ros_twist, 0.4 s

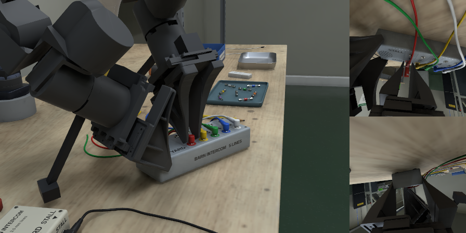R 398 -173 29, 43 70 -57, -84 54 2, 65. L 441 -128 52, 50 -33 -80, 55 84 0, 18. Camera 608 -634 272, -33 88 -34, 94 33 -4

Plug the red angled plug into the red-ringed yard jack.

right_twist: {linear: {x: 0.003, y: 0.000, z: 0.002}, angular: {x: 0.00, y: -0.02, z: 0.00}}
right_gripper: {position: 0.075}
left_twist: {linear: {x: -0.003, y: 0.006, z: 0.014}, angular: {x: 0.02, y: 0.02, z: 0.01}}
left_gripper: {position: 0.018}
